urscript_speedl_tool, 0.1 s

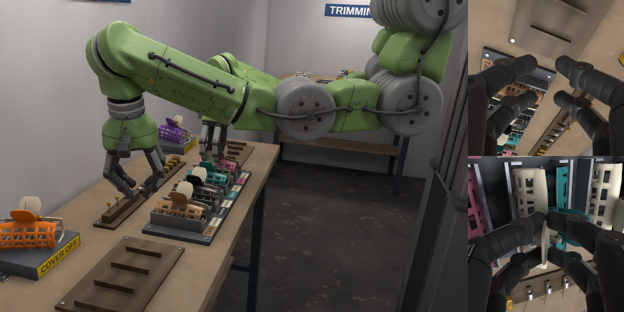R -48 383 1011, -9 94 -33, -24 -34 -91, 0, tips 18 -6 146, 18 7 146, -18 6 146, -18 -7 146. L -166 311 651, 4 98 17, -99 6 -8, 15, tips 19 15 146, 18 -16 147, -18 -16 147, -18 16 147. Base. Camera 1333, 2 35 94, 100 -4 0

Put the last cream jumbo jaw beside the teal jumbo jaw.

speedl(in_tool([0.001, -0.017, 0.020, 0.00, 0.00, 0.00]), a=5) # right
rq_move(255) # right
set_thumb([0.000, 0.000, 0.000]) # right
set_index([0.000, 0.000, 0.000]) # right
set_middle([0.000, 0.000, 0.000]) # right
set_ring([0.000, 0.000, 0.000]) # right
speedl(in_tool([0.000, 0.000, 0.000, 0.00, 0.00, 0.00]), a=5) # left
rq_move(225) # left
set_thumb([0.000, 0.000, 0.000]) # left
set_index([0.000, 0.000, 0.000]) # left
set_middle([0.000, 0.000, 0.000]) # left
set_ring([0.000, 0.000, 0.000]) # left
set_base([0.000, 0.000, 0.00])
